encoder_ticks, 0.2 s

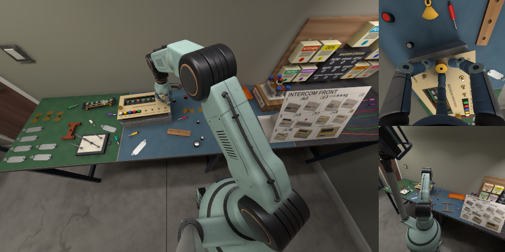R joints -28 49 68 -2 60 -110, 554 296 131, -1 -1 -100, -76 65 0, 31, tips 0 -24 146, 20 12 146, -20 12 146. Torso joints 318. Base. Head -5 60. Camera 35 204 713, 50 -4 -87, -9 -100 0
1729,2604,2817,2021,2735,795,31,0,-24,146,20,12,146,-20,12,146,318,0,0,2048,1991,2732

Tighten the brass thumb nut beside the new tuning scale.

1730,2601,2822,2023,2729,473,29,0,-21,146,18,11,146,-19,11,146,318,0,0,2048,1989,2730
